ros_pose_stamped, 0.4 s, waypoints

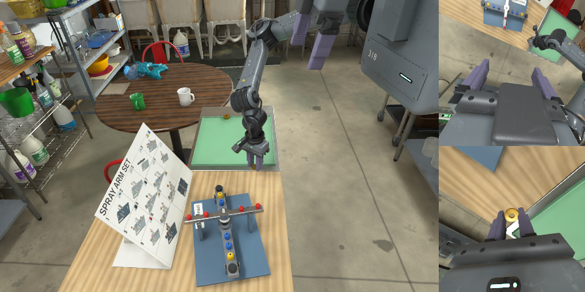R 366 -206 930, 0 1 -100, 67 -74 -1, 28. L 306 24 1454, 15 -13 -98, 1 -99 13, 94. Base. Camera 538 587 1687, -4 -78 -63, -99 12 -8
right_pose: {position: {x: 0.3662, y: -0.2058, z: 0.9301}, orientation: {x: -0.933, y: -0.359, z: 0.000, w: 0.004}}
right_gripper: {position: 0.0283}
left_pose: {position: {x: 0.3056, y: 0.0243, z: 1.4538}, orientation: {x: 0.995, y: 0.012, z: 0.076, w: 0.065}}
left_gripper: {position: 0.0940}
base: {forward: 0.0000, left: 0.0000, turn_left: 0.000}

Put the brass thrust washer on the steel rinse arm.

right_pose: {position: {x: 0.4150, y: -0.1305, z: 0.9648}, orientation: {x: -0.940, y: -0.341, z: 0.000, w: 0.004}}
right_gripper: {position: 0.0234}
left_pose: {position: {x: 0.3057, y: 0.0247, z: 1.4539}, orientation: {x: 0.995, y: 0.012, z: 0.076, w: 0.065}}
base: {forward: 0.0000, left: -0.0001, turn_left: 0.000}
